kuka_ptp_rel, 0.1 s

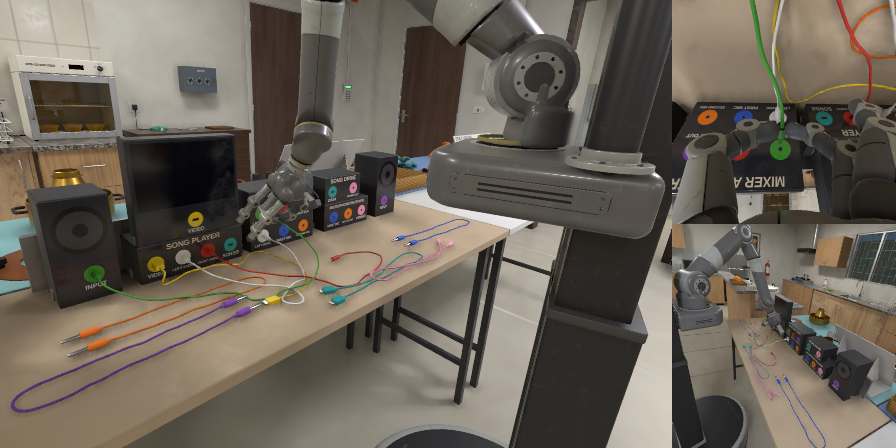R joints -19 46 -23 124 -25 -20 -32, 610 -33 113, 47 -8 -88, 25 97 5, 6, tips 0 -18 158, 30 93 177, 0 11 161, -30 94 177. Torso joints 867. Base. Camera -7 718 437, 47 -82 -32, -86 -51 4

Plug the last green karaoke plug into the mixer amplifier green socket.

PTP_REL {A1 1.22, A2 -0.10, A3 0.76, A4 -0.70, A5 -1.58, A6 0.47, A7 -0.08}
GRIP(0.0)
